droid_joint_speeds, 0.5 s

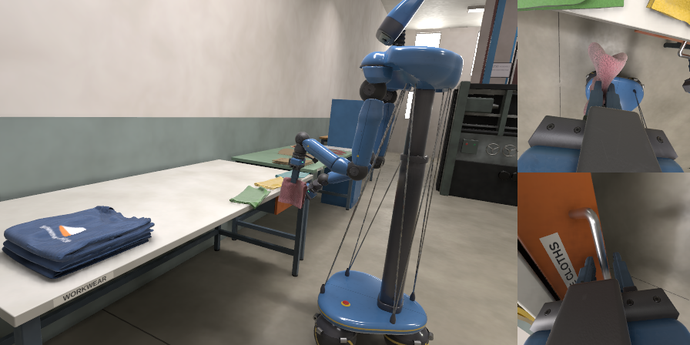R joints -15 -5 74 -23 -28 121, 513 -139 692, 69 0 -72, -72 0 -69, 32. L joints -6 -2 120 -1 -111 6, 423 183 892, 10 0 -99, 1 -100 0, 9. Torso joints 702. Base. Camera -183 1731 1266, 46 -86 -20, -87 -48 7

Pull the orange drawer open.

[0.00, 0.00, 0.00, -0.01, 0.00, 0.01, 0.97, 0.00, 0.00, 0.00, 0.00, 0.00, 0.00, 0.95, 0.000, 0.000, 0.000, 0.000]
